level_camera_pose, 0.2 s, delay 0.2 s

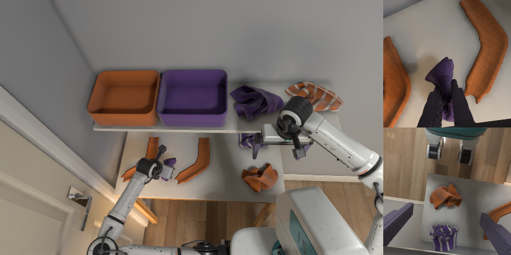R 213 809 363, 0 100 0, -100 0 6, 128. L -202 1107 449, 15 92 36, 92 0 -39, 15. Base. Camera 1923, -7 86 51, 100 8 0
R553702341500600500400500506128 L450777362515592536592500461015 B500500500

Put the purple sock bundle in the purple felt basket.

L453767355512591539596500471013
